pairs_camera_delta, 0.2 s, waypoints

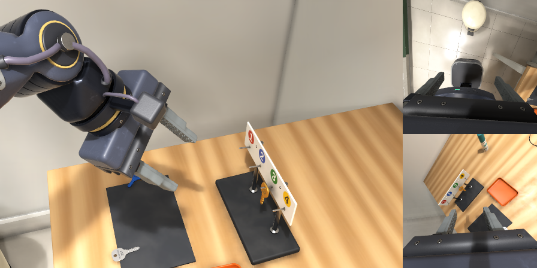R -32 31 562, 54 46 70, -36 88 -31, 57. L -624 -49 549, -2 72 69, 90 -28 32, 110. Camera 633, 2 -72 -70

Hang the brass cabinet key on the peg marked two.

R: position x=+11 y=+11 z=+17 rotation rx=-1.6 ry=+2.2 rz=-9.5 grip=-9 | L: position x=+0 y=+0 z=+0 rotation rx=+0.1 ry=+0.0 rz=+0.0
